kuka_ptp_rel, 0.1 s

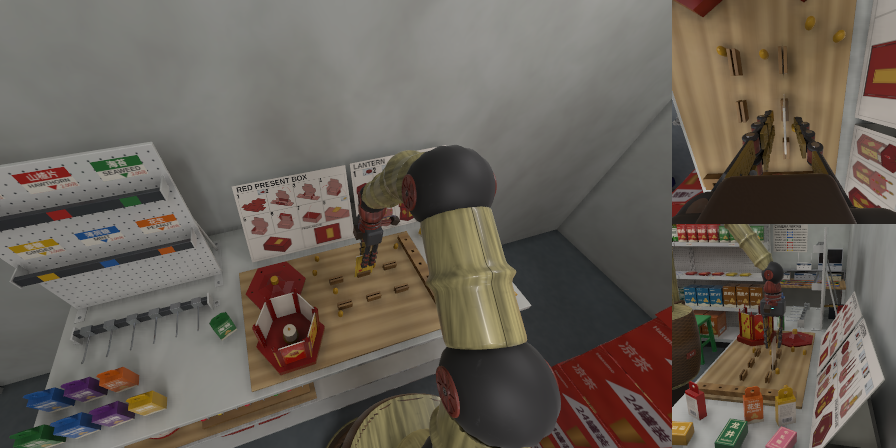R joints -2 21 32 87 0 40 -100, 615 20 125, -1 0 -100, 98 20 -1, 32. Torso joints 256. Camera 57 184 945, 66 -7 -75, -11 -99 0

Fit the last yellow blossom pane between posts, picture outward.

PTP_REL {A1 -0.01, A2 0.09, A3 0.08, A4 0.01, A5 0.00, A6 -0.17, A7 0.01}
